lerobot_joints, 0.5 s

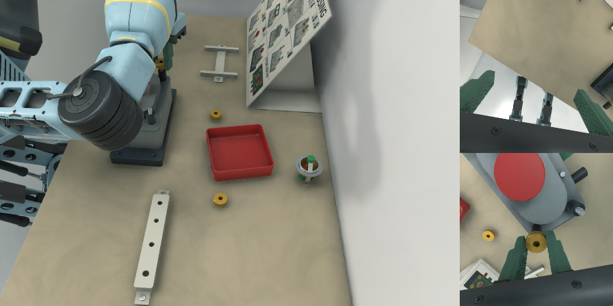R joints -33 135 97 108 112 -106 -158, 463 -208 137, 1 0 -100, -71 70 -1, 27. L joints 155 21 -79 85 -62 112 -107, 471 82 233, 0 0 -100, 0 -100 0, 110. Torso joints 273. Base. Camera 338 -942 661, 26 61 -75, 94 -33 5
{"right_j1.pos": -32.8, "right_j2.pos": 135.0, "right_j3.pos": 97.2, "right_j4.pos": 108.0, "right_j5.pos": 112.0, "right_j6.pos": -106.0, "right_j7.pos": -158.5, "right_grip.pos": 24, "left_j1.pos": 154.8, "left_j2.pos": 20.5, "left_j3.pos": -78.8, "left_j4.pos": 85.0, "left_j5.pos": -62.3, "left_j6.pos": 112.1, "left_j7.pos": -107.1, "left_grip.pos": 100, "t1.pos": 273.3, "forward.pos": 0.0, "left.pos": 0.0, "turn_left.pos": 0.0}

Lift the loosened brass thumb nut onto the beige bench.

{"right_j1.pos": -19.1, "right_j2.pos": 132.2, "right_j3.pos": 83.0, "right_j4.pos": 103.7, "right_j5.pos": 117.2, "right_j6.pos": -103.1, "right_j7.pos": -119.4, "right_grip.pos": 0, "left_j1.pos": 154.9, "left_j2.pos": 20.4, "left_j3.pos": -78.8, "left_j4.pos": 84.9, "left_j5.pos": -62.3, "left_j6.pos": 112.2, "left_j7.pos": -107.1, "left_grip.pos": 100, "t1.pos": 272.6, "forward.pos": 0.0, "left.pos": -0.1, "turn_left.pos": 0.0}
